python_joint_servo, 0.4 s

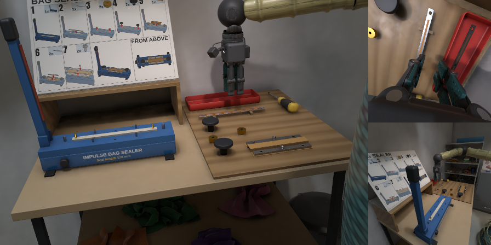R joints 113 65 65 104 -82 -84 -17, 714 -430 90, 1 -1 -100, 80 -60 1, 32. Torso joints 534. Base. Camera 81 422 435, 66 -64 -40, -72 -69 -7
arm.servo_j([1.971, 1.138, 1.140, 1.810, -1.437, -1.470, -0.298])
arm.gripper.move(0.032)
torso.move(0.534)
base.move(0.000, 0.000, 0.000)

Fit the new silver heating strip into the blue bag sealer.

arm.servo_j([1.987, 1.170, 1.137, 1.893, -1.439, -1.479, -0.247])
